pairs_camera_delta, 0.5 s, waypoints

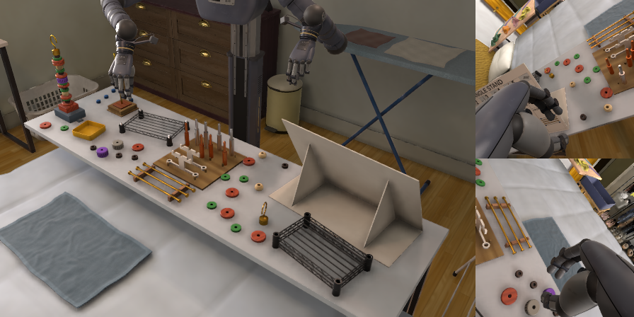R -391 -236 1658, 0 82 57, -12 57 -82, 28, tips 15 26 125, 24 69 126, 6 68 125, -10 40 66, -21 39 59. L 201 -278 1609, 0 82 57, 45 -51 74, 28, tips 15 -25 125, 24 -69 125, 6 -68 125, -10 -40 66, -21 -39 60. Base. Camera 982, 0 -82 -57

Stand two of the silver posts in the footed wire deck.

R: position x=+0 y=-2 z=+1 rotation rx=-0.1 ry=+0.0 rz=+0.0 thumb thumb_x=+0 thumb_y=+0 thumb_z=+0 index index_x=+0 index_y=+0 index_z=+0 middle middle_x=+0 middle_y=+0 middle_z=+0 ring ring_x=+0 ring_y=+0 ring_z=+0 little little_x=+0 little_y=+0 little_z=+0 | L: position x=+0 y=-1 z=+0 thumb thumb_x=+0 thumb_y=+0 thumb_z=+0 index index_x=+0 index_y=+0 index_z=+0 middle middle_x=+0 middle_y=+0 middle_z=+0 ring ring_x=+0 ring_y=+0 ring_z=+0 little little_x=+0 little_y=+0 little_z=+0 | base forward=+28 left=+2 turn_left=+8.5
